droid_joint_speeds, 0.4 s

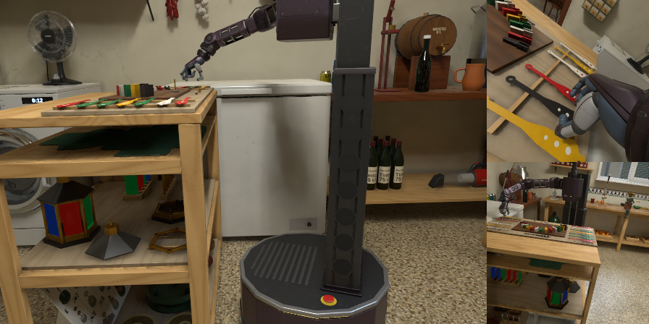R joints 81 53 -101 56 125 -42 -31, 601 -339 874, -6 16 -98, 94 35 0, 25, tips 13 14 90, 13 65 92, 5 37 62, -8 34 56, -18 33 50. Torso joints 653. Base. Camera -140 1135 944, 31 -91 -27, -95 -32 -2

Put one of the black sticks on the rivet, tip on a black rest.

[-0.04, -0.02, 0.02, -0.04, 0.02, 0.01, -0.04, 0.69, 0.000, 0.000, 0.000, 0.000, 0.000, 0.000, 0.000, 0.000, 0.000, 0.000, 0.000, 0.000, 0.000, 0.000, 0.000, 0.000, 0.000, 0.000, 0.000]
